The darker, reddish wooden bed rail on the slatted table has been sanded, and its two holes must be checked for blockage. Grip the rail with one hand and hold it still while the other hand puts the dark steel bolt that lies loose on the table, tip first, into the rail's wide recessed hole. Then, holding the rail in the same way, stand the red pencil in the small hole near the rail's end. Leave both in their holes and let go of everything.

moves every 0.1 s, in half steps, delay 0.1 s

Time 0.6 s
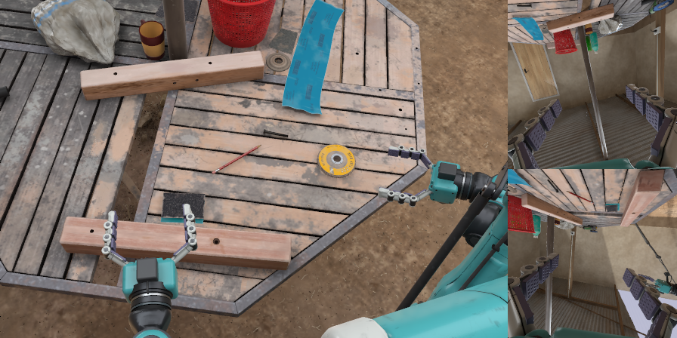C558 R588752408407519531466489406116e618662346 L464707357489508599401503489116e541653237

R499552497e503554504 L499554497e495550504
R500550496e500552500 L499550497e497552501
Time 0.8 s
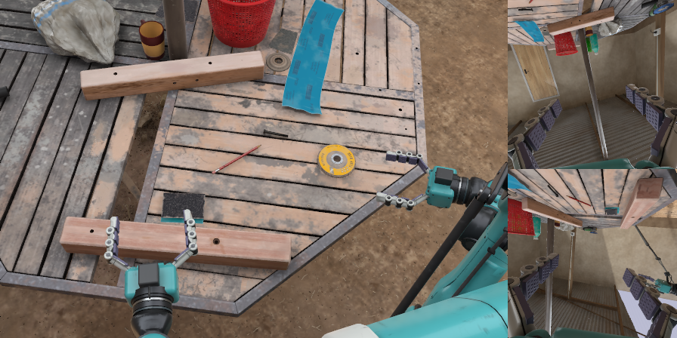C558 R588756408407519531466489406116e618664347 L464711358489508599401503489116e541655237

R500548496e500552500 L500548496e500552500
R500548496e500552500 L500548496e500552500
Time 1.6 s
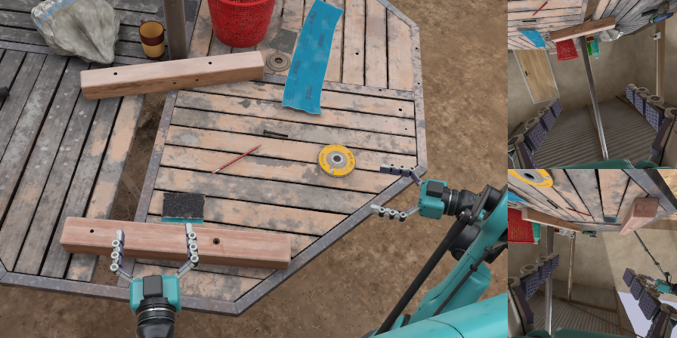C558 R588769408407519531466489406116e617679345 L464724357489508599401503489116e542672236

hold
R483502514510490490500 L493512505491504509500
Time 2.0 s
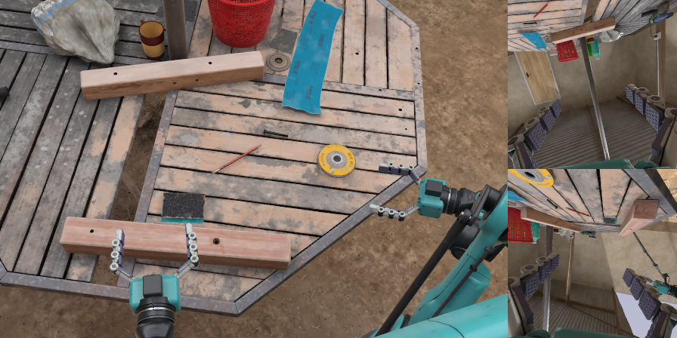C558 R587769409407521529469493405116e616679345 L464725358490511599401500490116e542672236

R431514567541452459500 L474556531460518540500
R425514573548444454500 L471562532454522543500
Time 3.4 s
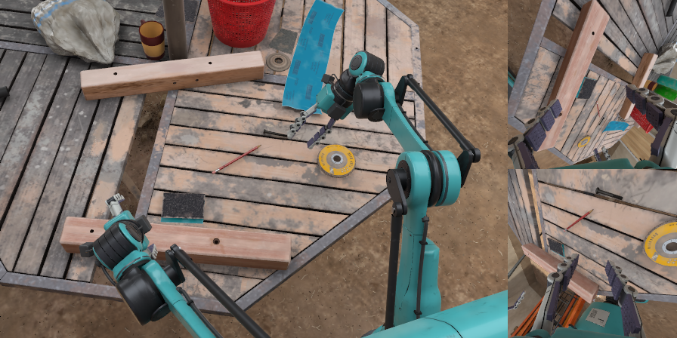C558 R546781454453585477588547495047e587690368 L447763378493585553448451571116e511668266

R438524571541410475500 L469560527454532543500
R439528569539408476500 L469560527455532544500
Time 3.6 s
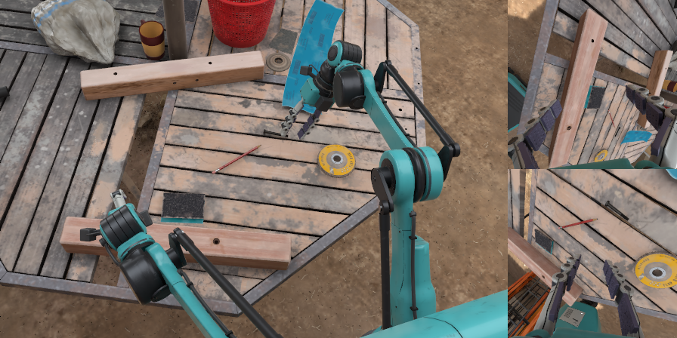C558 R541783460465591477589540523046e581695372 L444769381487590542462456581116e507670272

R442530568534406475500 L469560527455530544500
R444534565531406473500 L470560525456530547500
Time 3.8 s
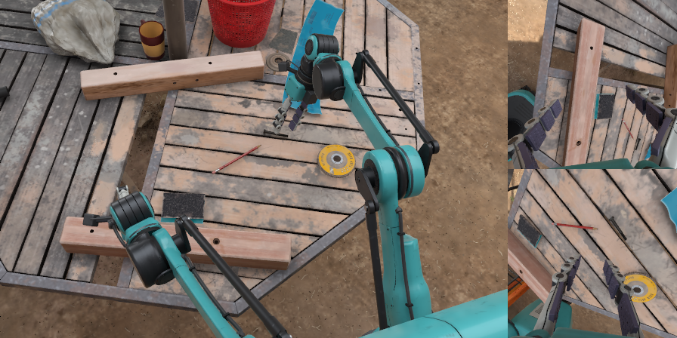C558 R535786468481596480578527557046e573705378 L441776384476593529478466591116e504673282

R446538564529406473500 L470560525456528547500
R450546562524406472500 L471560523458526548500
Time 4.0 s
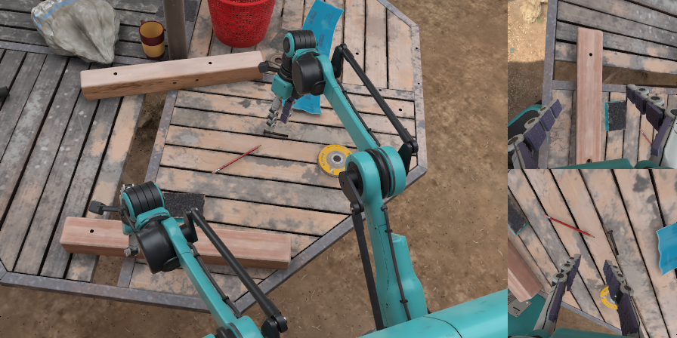C558 R531789472491598483565519574046e570709380 L439780386468592522488473596116e503675286

R456552556521408470500 L473560520459522546500
R468554542514422474500 L479552513465518538500
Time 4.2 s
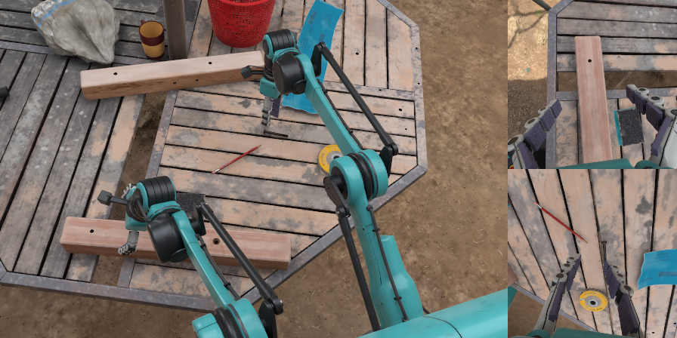C558 R527793477503599489543509590046e564717383 L437785388457589513499485599116e502679293

R481548526512442479500 L484540507475512529500
R493530512507466488500 L490522501486506517500
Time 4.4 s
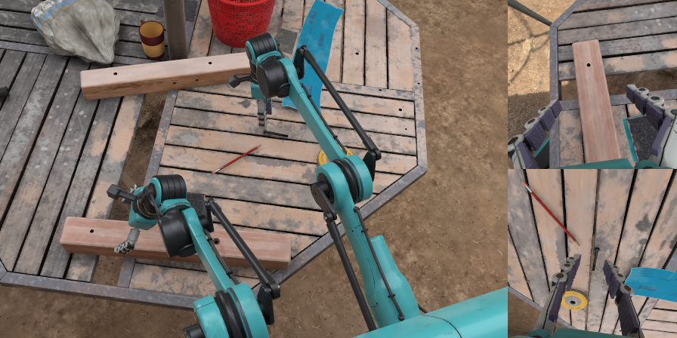C558 R524798481513599494522503598046e559726385 L435790389448585507505495600116e501683300

R498512504504484493500
hold
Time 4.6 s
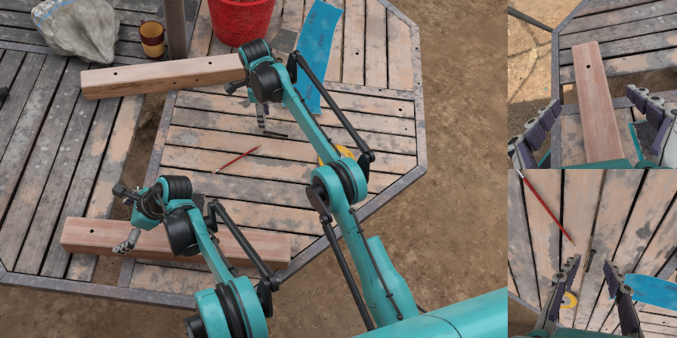C558 R524800482517599497512501599046e557729386 L434792390443582505507499600116e501685304

hold
L499496497500500500500
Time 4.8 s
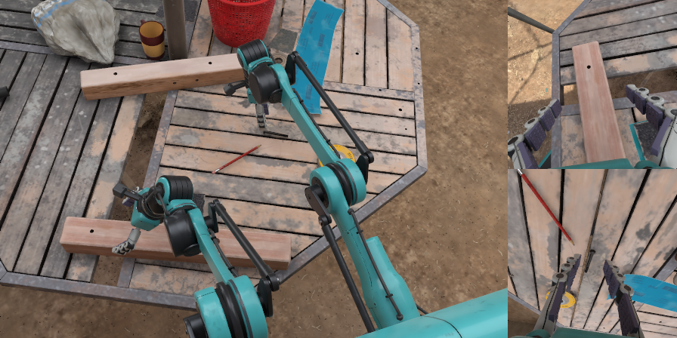C558 R523801483517598498511500599046e556730386 L434792390443582504507500600116e501686305

hold
R500496496
hold
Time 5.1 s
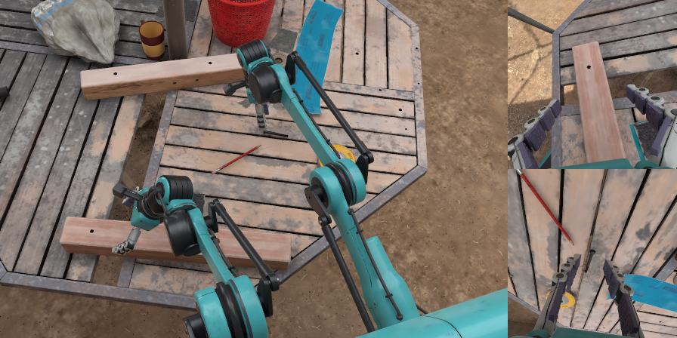C558 R523801483518598498511500599046e556730386 L434792389443582504507500600116e501686305

L500496496
L500494496
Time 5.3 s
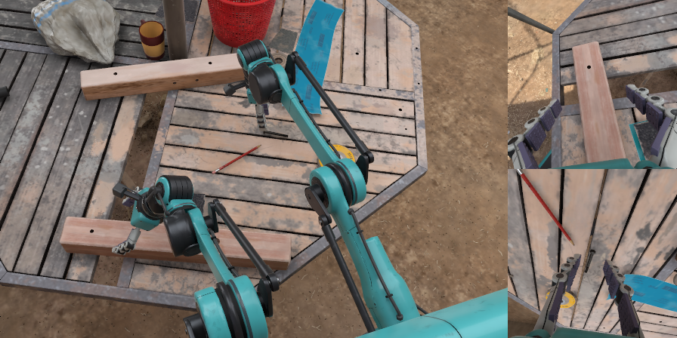C558 R523801482517598498511500599046e556730386 L434792389443582504507500600116e501686305

hold
hold
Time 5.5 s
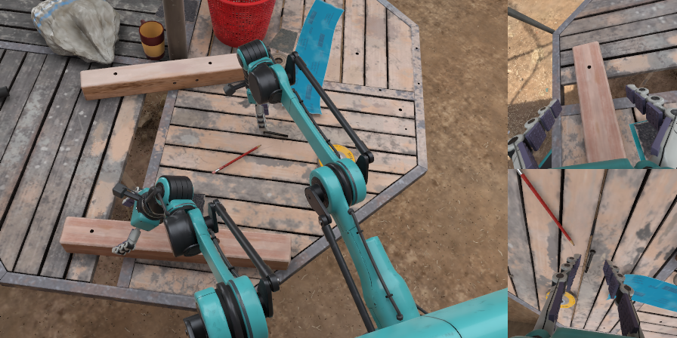C558 R523801482517598498511500599046e556730386 L434792389443582504507500600116e501686304

hold
R502522496 L494522499
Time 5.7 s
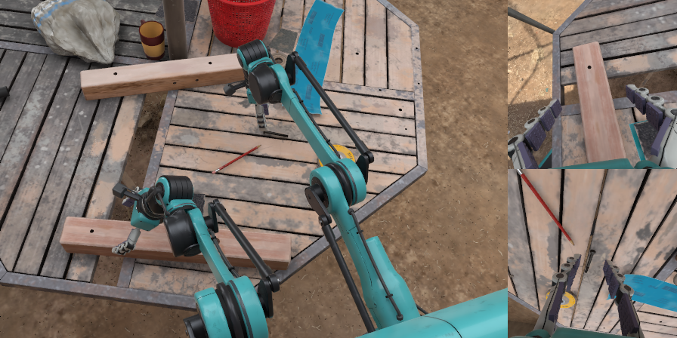C558 R523801482517598498511500599046e556730386 L434792389443582504507500600116e501685304

R504546497502500501486 L488546500
R504560497 L484560500
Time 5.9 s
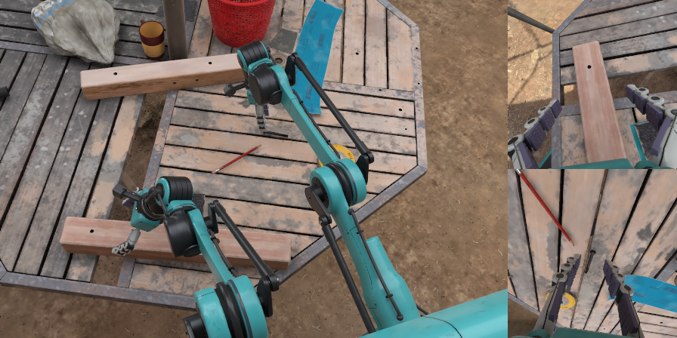C558 R524804482517598498511500599046e556730386 L433795389443582504507500600116e500687306

R504556497 L484558500
R503542495 L488544498
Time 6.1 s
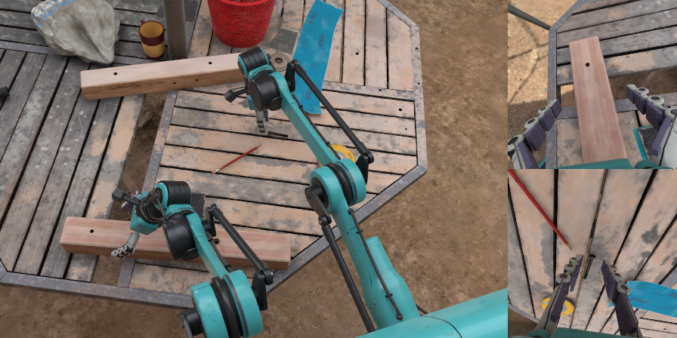C558 R524809483517599499511499599033e556730386 L432800390443582504507500600116e499689308

R502528496 L492530498
R502516496 L496516498
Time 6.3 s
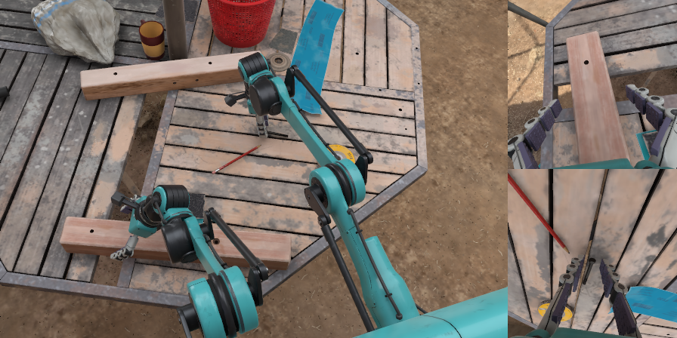C558 R524813482517599499511499599032e556731386 L431804390443582504507500600116e498691310

L498508499
hold
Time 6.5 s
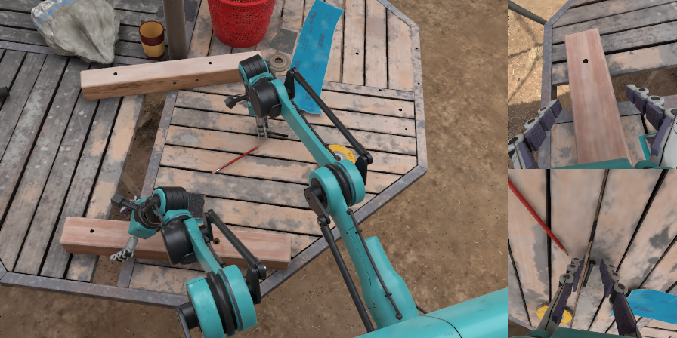C558 R524814482517599499511499599032e556732386 L431805390443582504507500600116e497692311

hold
hold
